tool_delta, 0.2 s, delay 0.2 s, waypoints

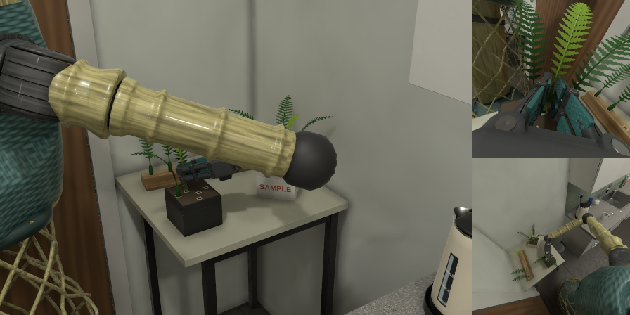R -167 733 1412, -95 30 7, 9 3 100, 11. Base. Camera 893, -1 44 90, 100 3 0

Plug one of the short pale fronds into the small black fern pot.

R498500501499500500489 B500500500
